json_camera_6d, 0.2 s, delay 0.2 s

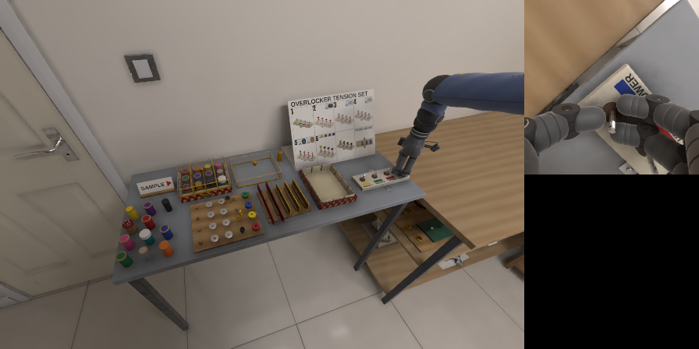R 590 -20 937, 0 72 69, -46 61 -64, 6, tips 0 -17 159, 15 14 161, -15 9 159. Base. Head 4 43. Camera 659, -1 -73 -69
{"arm": {"position": [0.590, -0.020, 0.937], "rotation": [0.889, 0.314, -0.334, -0.458, 0.615, -0.642], "gripper": 0.006, "thumb": [0.000, -0.017, 0.159], "index": [0.015, 0.014, 0.161], "middle": [-0.015, 0.009, 0.159]}, "base": [0.000, 0.000, 0.000], "head": [0.073, 0.755]}

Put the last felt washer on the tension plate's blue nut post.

{"arm": {"position": [0.590, -0.019, 0.937], "rotation": [0.889, 0.314, -0.334, -0.458, 0.615, -0.642], "gripper": 0.004, "thumb": [0.000, -0.016, 0.158], "index": [0.015, 0.012, 0.160], "middle": [-0.015, 0.010, 0.159]}, "base": [0.000, 0.000, 0.000], "head": [0.072, 0.754]}
